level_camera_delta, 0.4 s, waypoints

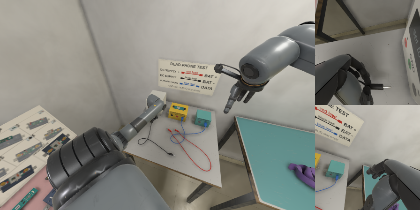R 306 274 331, 0 100 0, 72 0 69, 96, tips 17 -13 122, 29 106 123, 6 107 125, -18 107 121. L -24 661 584, 50 86 13, 83 -51 21, 0, tips 16 -35 108, 24 -51 110, 6 -44 65, -13 -42 58. Base. Head 46 41. Camera 699, 0 65 76, 100 0 0

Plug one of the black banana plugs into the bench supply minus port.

R500500500 L504499503496497500500t502497499i500504498m500500500r500500500 B500500500
